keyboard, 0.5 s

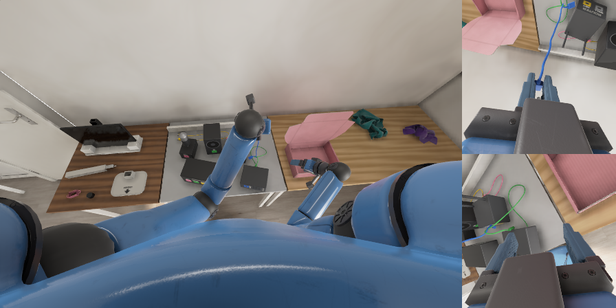R 362 738 345, -24 83 50, 88 40 -24, 82. L 115 487 392, 30 77 56, -95 24 19, 16. Base. Camera 973, 0 87 49, 100 0 0

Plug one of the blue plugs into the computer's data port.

L> d2 r8 w2 l1 x16
